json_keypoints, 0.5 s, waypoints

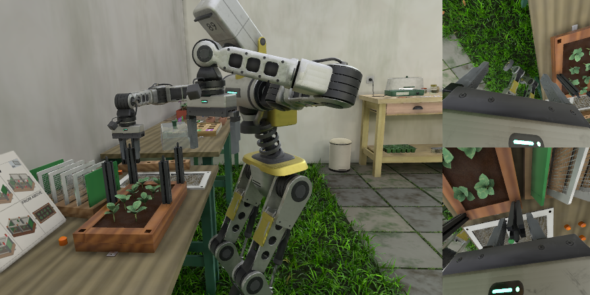R 471 -178 166, 0 0 -100, 86 -52 0, 43. L 350 361 292, 0 0 -100, 50 -87 0, 110. Base. Camera 627 1017 457, -40 -89 -23, -91 42 -5
{"right": {"points": [470.6, -178.0, 285.7, 444.1, -161.5, 165.6, 497.7, -194.0, 165.7]}, "left": {"points": [350.4, 360.6, 412.1, 382.7, 304.5, 292.0, 317.7, 417.1, 292.3]}, "base": [0.0, 0.0, 0.000]}

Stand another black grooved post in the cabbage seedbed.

{"right": {"points": [470.0, -180.7, 349.1, 443.5, -164.2, 229.1, 497.1, -196.7, 229.1]}, "left": {"points": [350.6, 360.6, 412.1, 382.8, 304.5, 291.9, 317.9, 417.1, 292.2]}}
